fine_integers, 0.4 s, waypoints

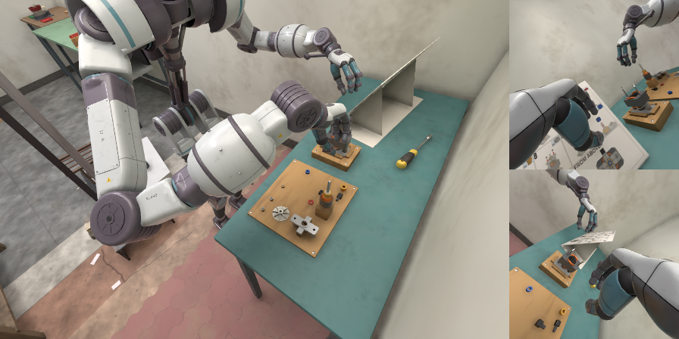R 623 24 1023, 31 13 -94, -1 99 13, 32, tips 21 32 152, 33 84 154, 9 84 154. L 498 394 958, 53 -31 -79, -67 41 -62, 40, tips 21 -28 153, 30 -89 155, 6 -89 154. Base. Camera 802 -479 1524, -48 45 -76, 78 62 -12
62330,2362,102344,103,28191,1933,3171,2150,3208,15239,3306,8442,15410,889,8398,15355,49807,39388,95816,-13216,23512,-8027,4048,2148,-2778,15322,2962,-8854,15467,597,-8878,15431,0,0,0

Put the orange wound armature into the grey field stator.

65450,-6377,101136,153,29771,1296,3586,2143,2961,15344,3398,8646,15436,890,8597,15389,49821,39359,95819,-13220,23517,-8007,4087,2161,-2741,15328,2959,-8845,15429,550,-8866,15439,-2,-4,0
